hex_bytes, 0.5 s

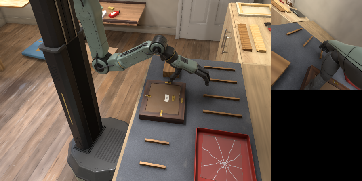R 237 768 910, 14 99 -3, 97 -14 -19, 115, tips 20 -33 136, 27 144 137, 5 144 137, -16 145 133. Base. Camera 831, -3 67 74, 100 4 0

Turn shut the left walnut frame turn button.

6DD7207CC800800800000800800800800800800800800800800800800800800800
